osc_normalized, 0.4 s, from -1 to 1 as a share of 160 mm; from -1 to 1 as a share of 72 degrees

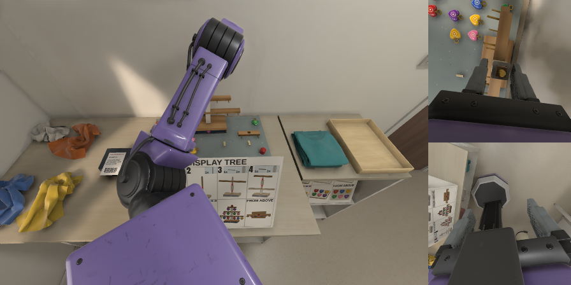R 385 -177 391, 0 0 -100, 0 -100 0, 94. L 432 650 263, -36 21 -91, 50 87 0, 41. Base. Head 57 52. Camera 91 64 709, 34 52 -78, 84 -54 0

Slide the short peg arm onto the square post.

[0.000, 0.000, 0.000, 0.000, 0.000, 0.000, -1.00, 0.141, -0.082, 0.071, 0.000, 0.000, 0.000, 0.16, 0.000, 0.000, 0.000, 0.000, 0.000]
